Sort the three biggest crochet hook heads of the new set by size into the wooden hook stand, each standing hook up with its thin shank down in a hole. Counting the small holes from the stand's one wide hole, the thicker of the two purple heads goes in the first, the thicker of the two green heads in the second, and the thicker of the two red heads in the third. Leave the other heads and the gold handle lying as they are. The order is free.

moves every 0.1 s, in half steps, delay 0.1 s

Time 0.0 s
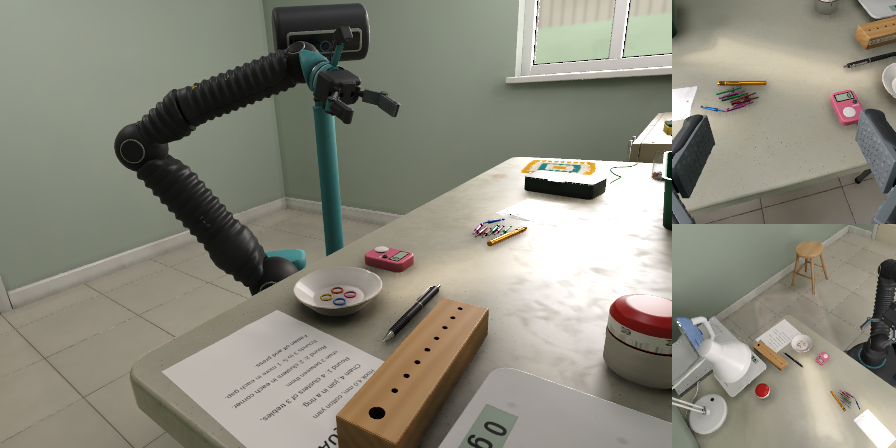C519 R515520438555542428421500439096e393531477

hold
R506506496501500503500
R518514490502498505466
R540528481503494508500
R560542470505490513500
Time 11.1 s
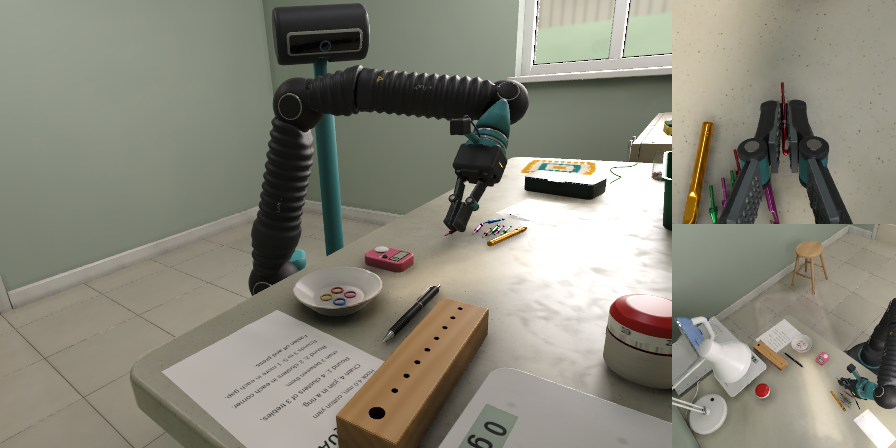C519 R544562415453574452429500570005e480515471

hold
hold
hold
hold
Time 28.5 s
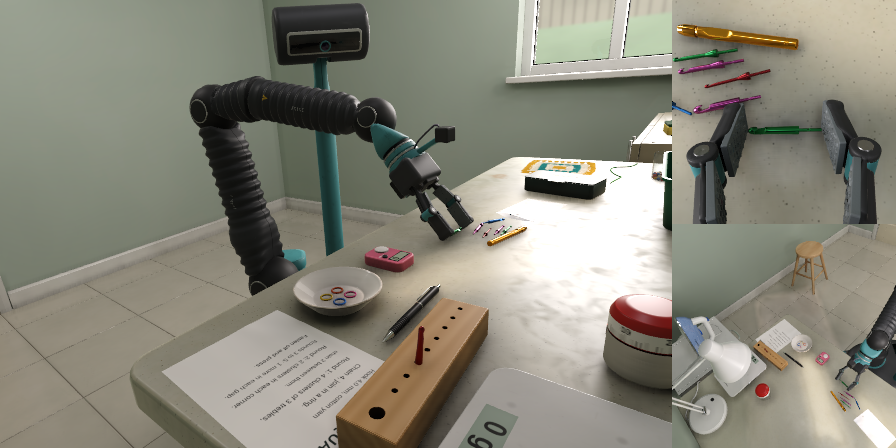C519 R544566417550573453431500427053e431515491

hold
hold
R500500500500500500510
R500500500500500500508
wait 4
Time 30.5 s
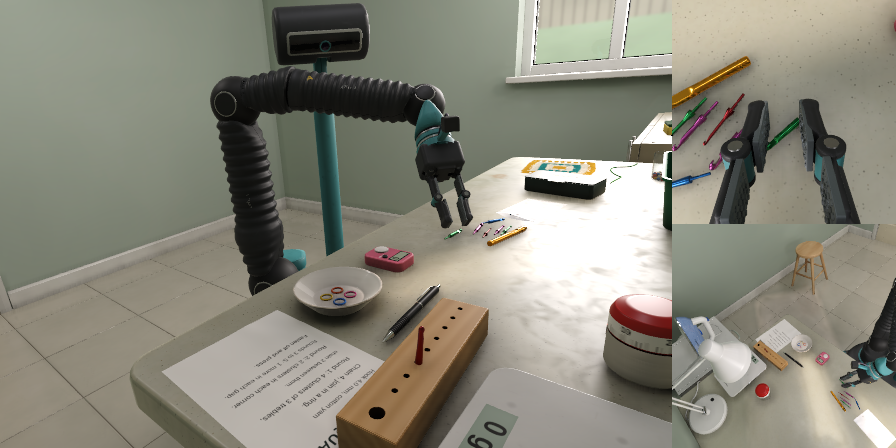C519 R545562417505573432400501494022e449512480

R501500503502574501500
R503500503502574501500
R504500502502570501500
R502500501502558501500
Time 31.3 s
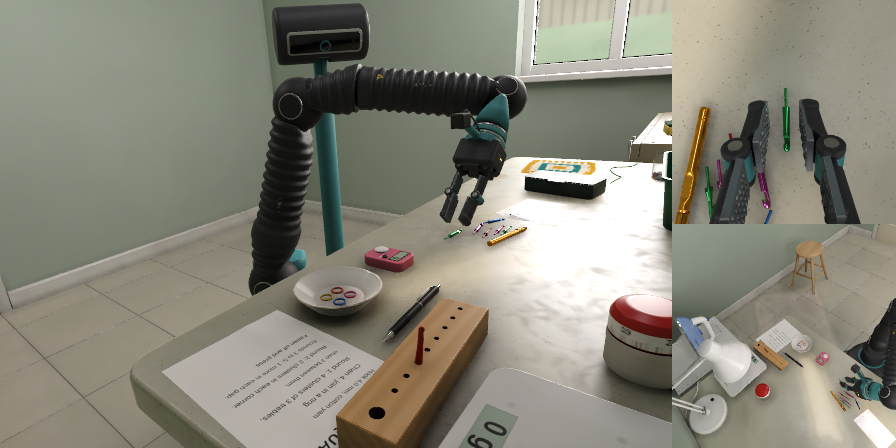C519 R546561418453574452428500570021e480515472

R500500500500500500500
hold
R497502501
R497506501
R497510501
R500514500
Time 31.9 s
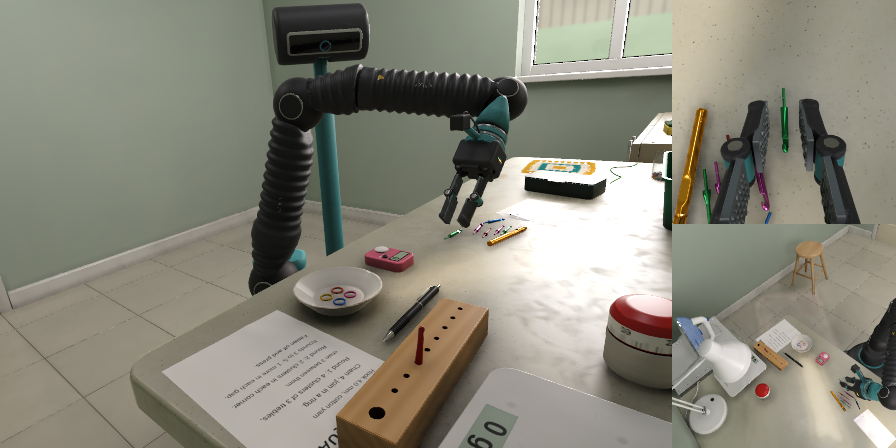C519 R545562418453574452429500570022e480515472

R500514500
R500514500
R497512501
R500508500
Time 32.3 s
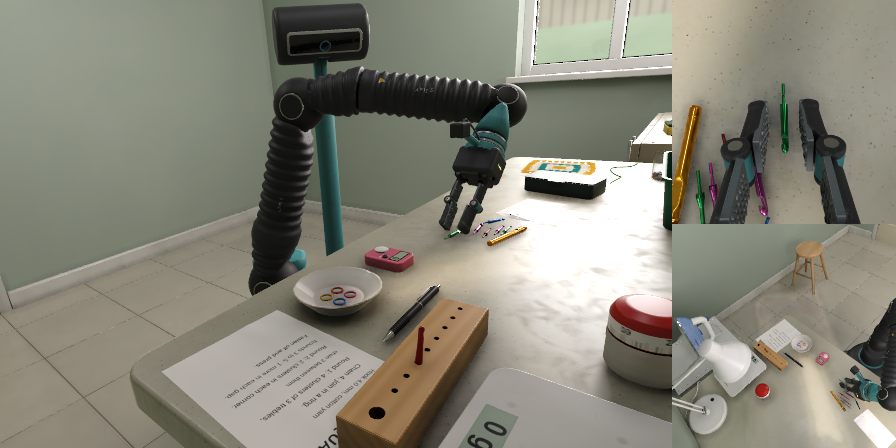C519 R545565418452574452429500570022e480515472

R500504500
hold
R500502500501498498479
hold
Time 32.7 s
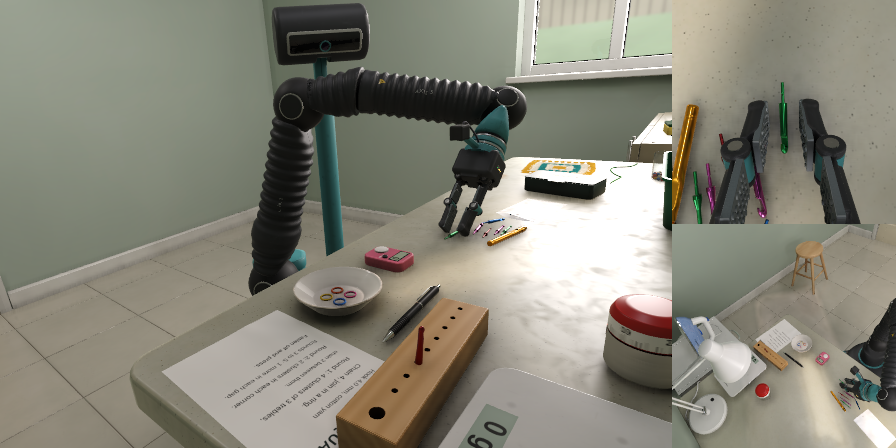C519 R545566419453574452429500570021e480515472

R500502500500500500500
hold
hold
hold
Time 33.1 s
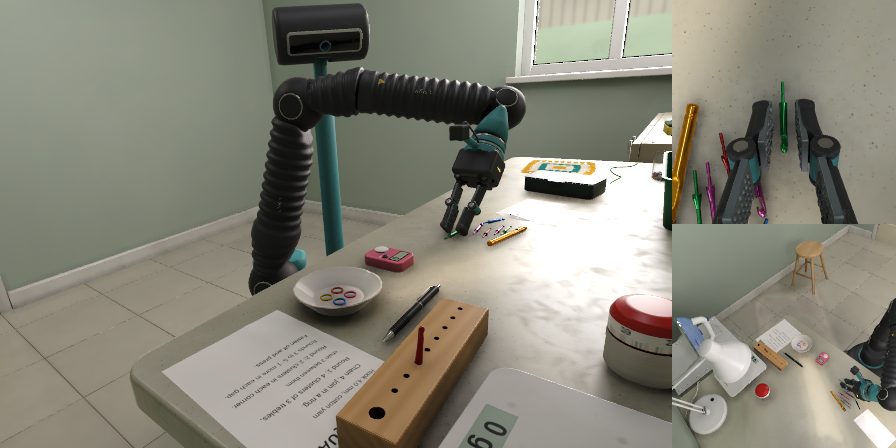C519 R545566419453574452429500570008e480515472

hold
hold
R498498499
R498492499
R500484500
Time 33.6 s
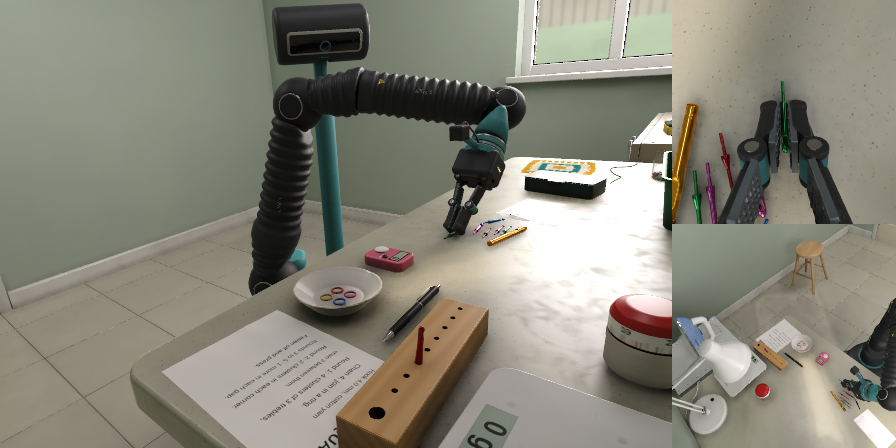C519 R545566419453574452429500570005e480515472

R500480500
R500482500
hold
hold
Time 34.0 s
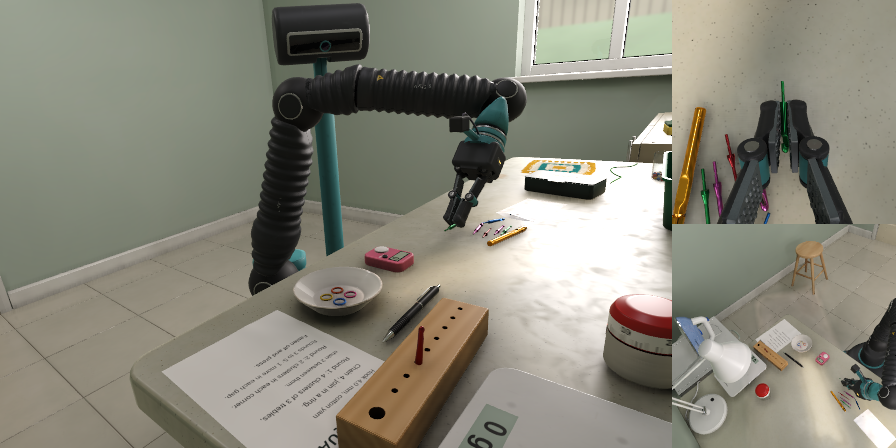C519 R545562419453574452429500570005e479515472

hold
R493490486504504495500
R486480467509508489500
R474466442517514482500
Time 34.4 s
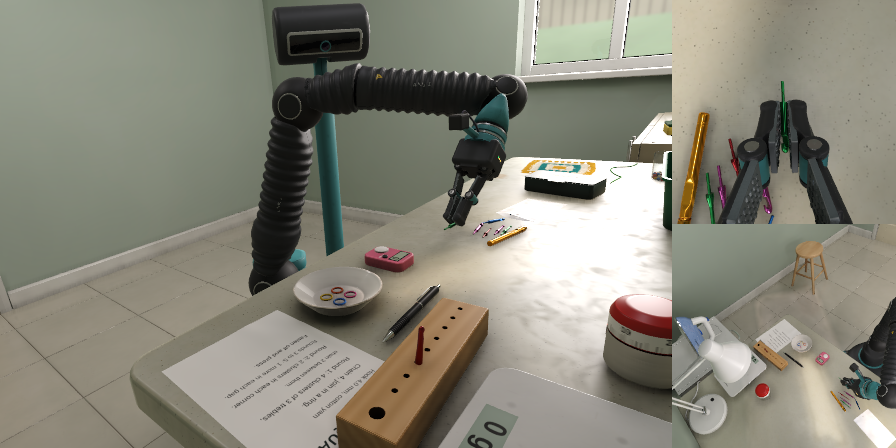C519 R544561417454576454430500571005e479515471

R466454421523520473500
R459446406526524468500
R457444401525526465500
R455450398526524463500
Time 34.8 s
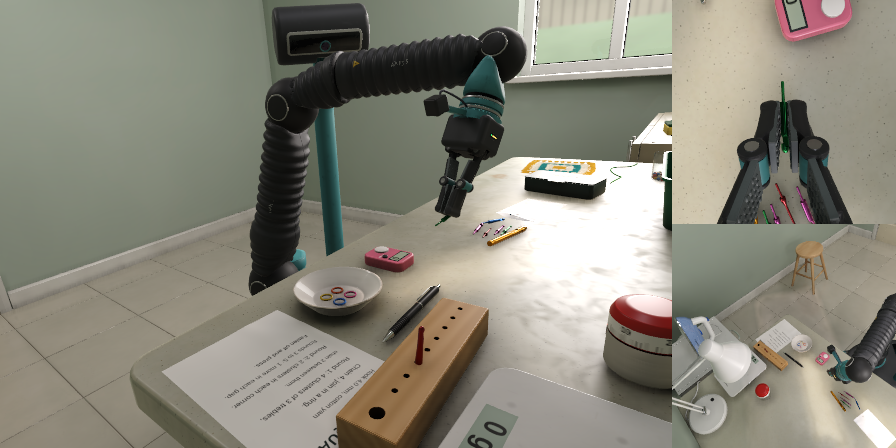C519 R537551400465590475441500581005e477515466

R454462395525524461500
R453476392522524457500
R452488390520522456500
R450494389519522454500
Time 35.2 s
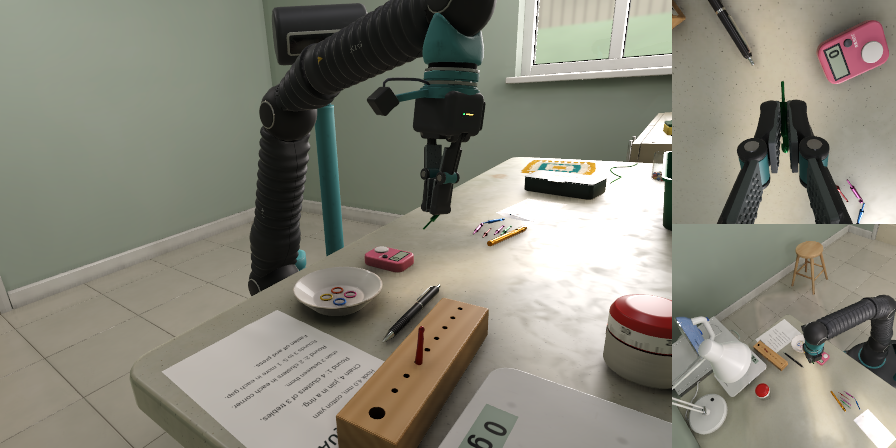C519 R527544378491600496457500590005e476517453

R452498390519522454500
R452498390515522452500
R452500390514522451500
R451502392512522450500
